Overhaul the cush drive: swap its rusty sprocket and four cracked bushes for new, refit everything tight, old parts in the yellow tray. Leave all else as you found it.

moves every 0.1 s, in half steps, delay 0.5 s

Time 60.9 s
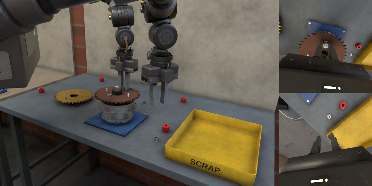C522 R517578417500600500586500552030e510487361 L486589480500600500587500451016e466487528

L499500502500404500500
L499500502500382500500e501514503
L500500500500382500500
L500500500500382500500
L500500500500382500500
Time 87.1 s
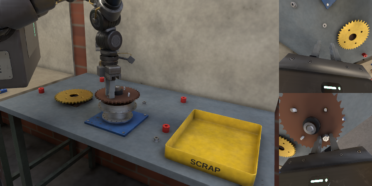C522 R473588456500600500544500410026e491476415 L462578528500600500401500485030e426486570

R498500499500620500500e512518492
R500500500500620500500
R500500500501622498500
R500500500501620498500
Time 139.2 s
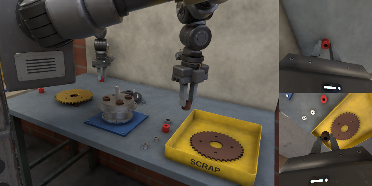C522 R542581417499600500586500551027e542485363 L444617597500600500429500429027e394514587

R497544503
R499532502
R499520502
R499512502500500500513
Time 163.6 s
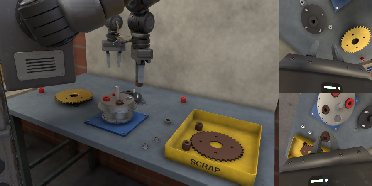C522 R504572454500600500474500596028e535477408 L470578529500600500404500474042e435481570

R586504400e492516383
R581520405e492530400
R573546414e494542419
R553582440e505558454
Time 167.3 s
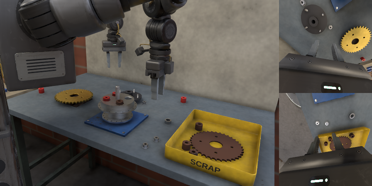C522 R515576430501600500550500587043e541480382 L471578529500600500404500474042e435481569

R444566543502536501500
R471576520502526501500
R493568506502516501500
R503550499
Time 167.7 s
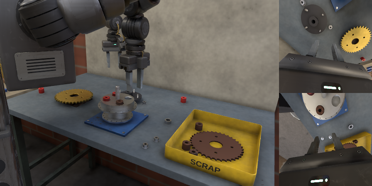C522 R495576446501600500570500571043e534477410 L470578529500600500404500474042e435481569

R501534498
R500518500
R500510500500500500460
R500504500500500500460e497498503
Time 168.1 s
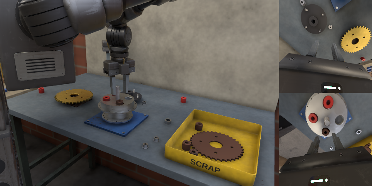C522 R483587456501600500585500553043e528487429 L470578529500600500404500474042e435481569

R500502500500500500460
R500500500500500500461
hold
hold
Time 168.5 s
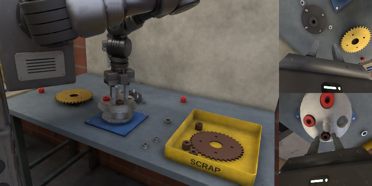C522 R483595456500600500587500550043e529495431 L470578529500600500404500474042e435481569

hold
hold
R500468500
R501434498
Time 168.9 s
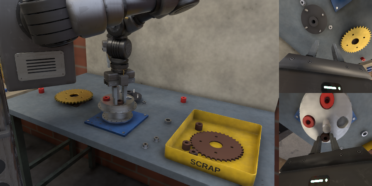C522 R483596456500600500587500550027e529495431 L470578529500600500404500474042e435481570

R509404500500502500500
R523394497500504500500
R562420499500506500500e517432427
R601460499500506500500e533468416
R625486498499506502500
R630496498
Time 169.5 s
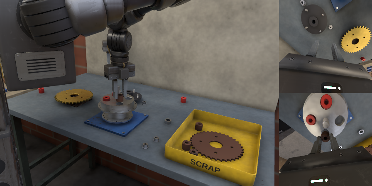C522 R483587456500600500587500550027e528489429 L471578529500600500404500474042e435481569

R628500497498504499500
R623500498499506497500
R623500499e514508463
R627500499501504498500e508502471
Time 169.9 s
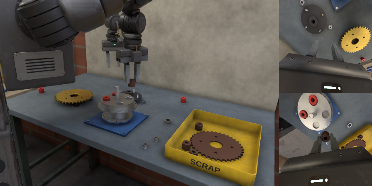C522 R498573456500600500589500547027e532476415 L470578529500600500404500474042e435481570

R630500498501506498500
R630500498
R627500499501504498500
R624506500501506498500
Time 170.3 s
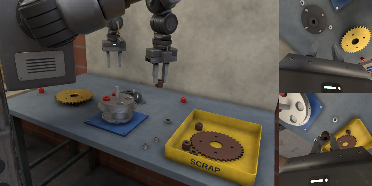C522 R524573455499600500590501543027e538478402 L470578529500600500404500474042e435481570

R617528501499506497500
R602556501500504496500
R569590502500504496500
R535614500501504498500
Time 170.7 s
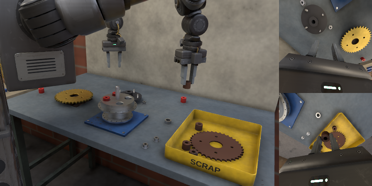C522 R551573454499600500591501541027e539480397 L471578529500600500404500474042e435481569

R513626501501504498500
R504622502501504498500
R497600503e503586512
R497572503
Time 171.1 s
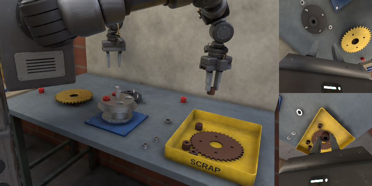C522 R574580454500600500593500537027e540488404 L470578529500600500404500474042e435481569

R497548501
R497532501
R497520501
R499512502500500500513
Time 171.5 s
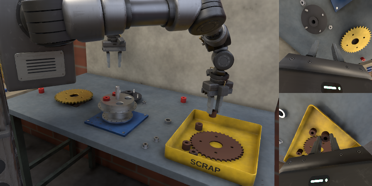C522 R577605453500600500594500535027e542506409 L471578529500600500404500474042e435481569

hold
hold
hold
hold
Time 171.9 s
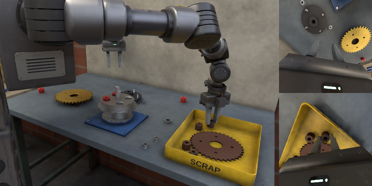C522 R577614453500600500594500535027e541516410 L470578529500600500404500474042e435481570

hold
R498470499
R498438499
R500406500
R498390499
R500380500
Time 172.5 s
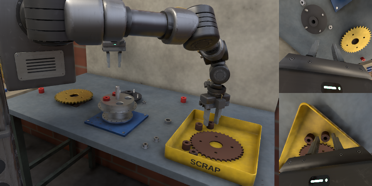C522 R577615454500600500594500535040e541518411 L470578529500600500404500474042e435481570

R500382500
R500402500e489432500
R498426499
R498460499
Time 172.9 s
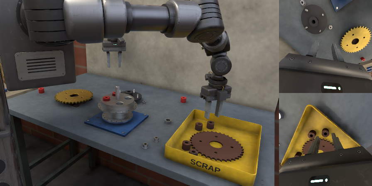C522 R577604454500600500594499535040e542510408 L471578529500600500404500474042e435481570

R500486500
hold
hold
B500500501
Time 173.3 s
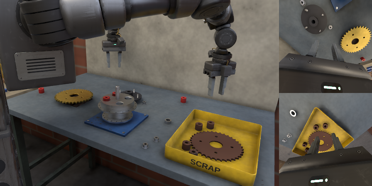C522 R577581454501600501594499535040e541494405 L470578529500600500404500474042e435481570

B499500508
B496500522
L497500501 B494500539
R496498505 B492500554
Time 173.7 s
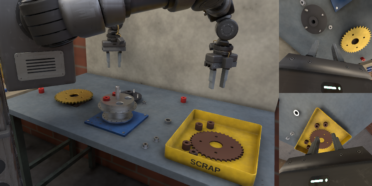C522 R577576454500600500594500535040e540491405 L470578529500600500404500474042e435481570

R495496507 L494500504 B490499564
R496498505 B489499570
B489499572
L499498497 B489499570
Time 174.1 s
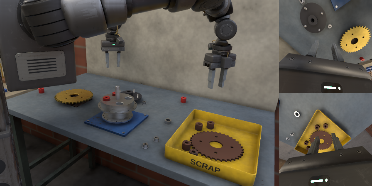C522 R576576457500600500593500537040e540491409 L468578530499600500404500471042e431481570

B489499565
B491500555
B493500542
R503500497 L504500500 B495500528
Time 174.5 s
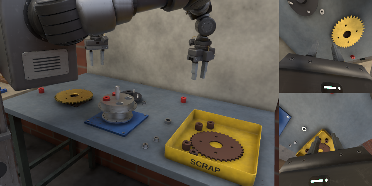C522 R564576486500600500585500553040e538491431 L444578538500600500411500455042e401481570

hold
R506502496 L505500498
L505500498
hold
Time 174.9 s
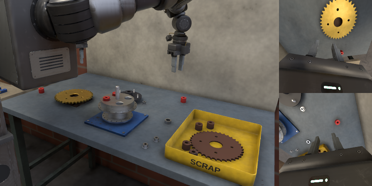C522 R545576512500600500573500568040e531491454 L418578540500600500421500438042e370481564

hold
hold
hold
hold
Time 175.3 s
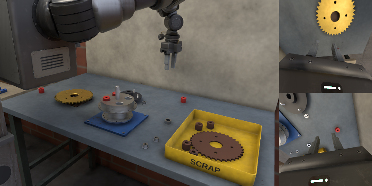C522 R540576518500600500570500572040e528491459 L412578540500600500424500435042e362481561

hold
R531538505513538499503 L454524500490520498500
R560576509527578499506 L409548499481540498503
R576596507531596503500 L386560500476548496500
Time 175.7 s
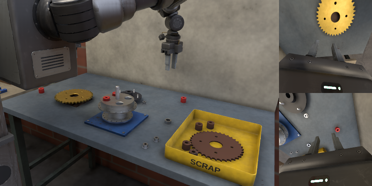C522 R541576518500600500570500572040e529491459 L412578540500600500424500435042e363481561

R575592509534596508500 L389558499476548494504
R563582506533584510500 L389558499475548491500
R549566504528570510500 L392556498476546490500e377572476
R529546504520550509500 L402548499481540489500e397564472
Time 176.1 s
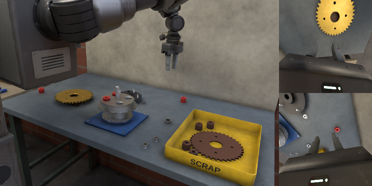C522 R543578518501600504576497565040e531493457 L410580540500600498421498439042e359483562

R512530503515534506500 L421542500484534491500
R503516503509520504500 L452536499488526493500
R503512499505510502500 L478532499492518494500
L496522500496510498500
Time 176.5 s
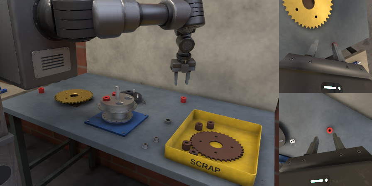C522 R557597520506597524600493504046e542511446 L386592541500598480405494470046e332496563

L500512500498504499500
hold
hold
hold
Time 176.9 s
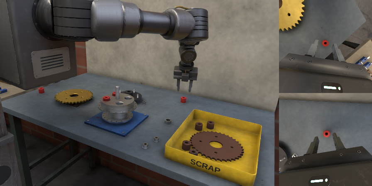C522 R561604521509594532597499476046e544519441 L370602541500595468400499495046e316506558

hold
hold
hold
R505520509e491506516 L497522501
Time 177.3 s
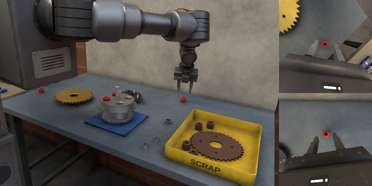C522 R561605520509594533597500475046e545520440 L369605541500594466400500500046e317508558

R508540517 L497544503
R504550515 L498550504
R501542507 L501540503
R501530498 L501528498
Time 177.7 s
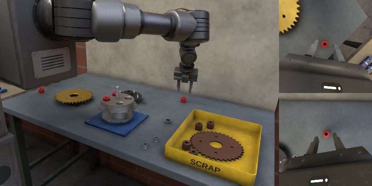C522 R561605520509594533597500475046e545520440 L369605541500594466400500499046e317508558

R501516498 L501518498
R499508497
hold
L500500500
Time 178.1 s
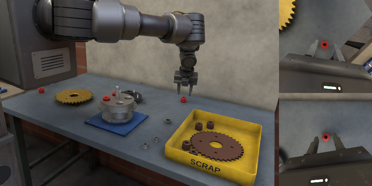C522 R562611523509594533597500475046e542523444 L369612541500594466400500499046e318512559

R500500500500500500460 L500500500500500500460
R500498500500500500460 L499500497500500500460
R500498500500500500460 L501498498500500500460
R500500500500500500465 L500500500500500500460
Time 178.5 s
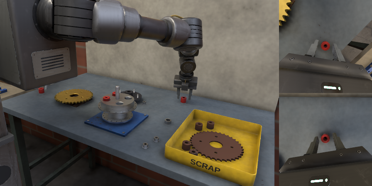C522 R562616523509594533597500475046e541526445 L369616541500594466400500499046e320514560

R500500500
hold
hold
hold
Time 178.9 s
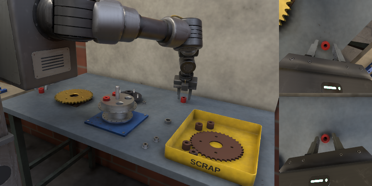C522 R562616523509594533597500475035e541526445 L369616541500594466400500499041e320514560

R500472500 L500470500
R498440499 L500440500
R495410491 L508410501
R486400476e525436463 L520398504
R470410454e534438443 L547404516
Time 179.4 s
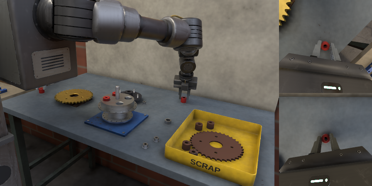C522 R562616523509594533597500475027e541526445 L369616541500594466400500499028e320514560

R453432429e536452422 L575420529
R443446416e535464415 L592430534
R442448413e528468423 L595432533
R440448412e521468426 L592434534
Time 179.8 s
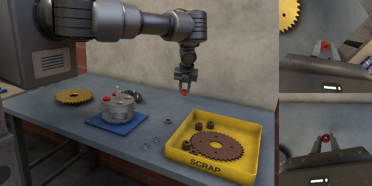C522 R561603522509594533597500475027e543520442 L370602541501594466400500499028e317509558

R438448412 L588436534
R436450413 L573448528e573452504
R440450417 L557460521e557452499
R449458427 L532478512e534470497
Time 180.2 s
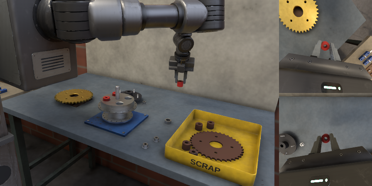C522 R551588508509594534597499475027e550509427 L386586547500594466400500499028e326500561

R461470446e501468468
R476484470e499474482
Re498484495 L497500501
hold
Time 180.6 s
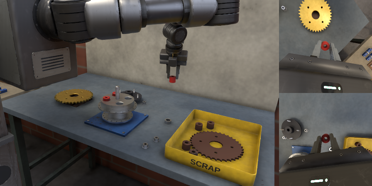C522 R538577490509594534597499475027e554503413 L402574553500594466400500500028e343490563

hold
hold
hold
B499500496
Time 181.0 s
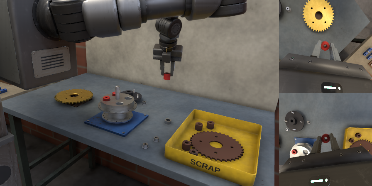C522 R532572480509594534597500475027e554497405 L405572554500594466400500499028e348486563

B498500484
B496500467
R502500495 L503498497 B493500451
B491500440
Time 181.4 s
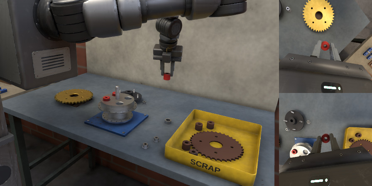C522 R532572480509594533597500475027e554496405 L405572554500594466400500499028e347486563

R501498492 L502496495 B491501433
L501498498 B491501431
R500498500500502500500 L500500500500502500500 B491501435
R499500502 L499502502 B492500443
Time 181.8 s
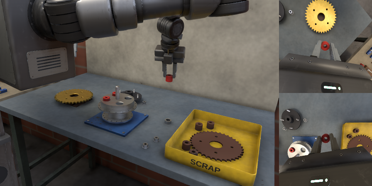C522 R534572471511594532595500469027e553496398 L413572553498594465400500506028e354486564

R499500502500500500500 L497500501500500500500 B494500454
R498500504 B496500470
B498500487
R498498505 L496502505
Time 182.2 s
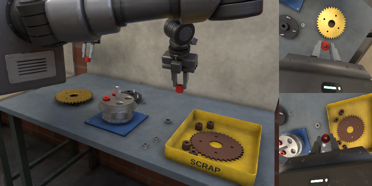C522 R539572439517594530587500451027e543496365 L437572544491594467403500525028e380486567

hold
hold
L501498498
hold
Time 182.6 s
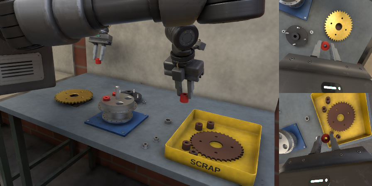C522 R539572421520594528580500440027e533496344 L449571536487594468407500537028e399486566

hold
R499500502
hold
hold
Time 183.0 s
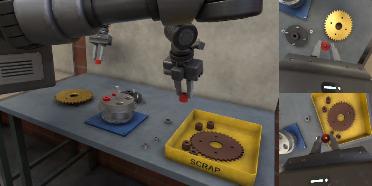C522 R539572422520594528580500440027e532496344 L449572537487594468407500537028e399486566

hold
R456500526497476501500
R410500556493454501500
R386500570492442503500
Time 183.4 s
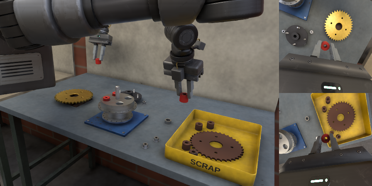C522 R539572422520594528580500440027e532496344 L449572537487594468407500537028e399486566

R385500572494442504500e507482593
R387502568497442503500
R386500566499442502500
R388500566501442503500
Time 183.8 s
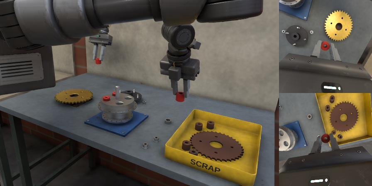C522 R534572425517594529586500449027e533496345 L449572536487594468407500537028e399486566

R390502567503442503500
R395516565505440504500
R408534556507440503500
R442556531508452501500e498552545
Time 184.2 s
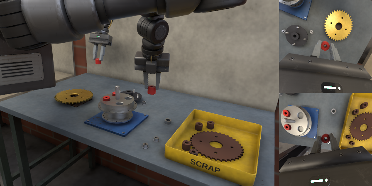C522 R510572440504596529599499489027e535493365 L449572537487594468407500537028e399486566

R478566510506468501500
R499556497504486502500
R503536497
R503518499
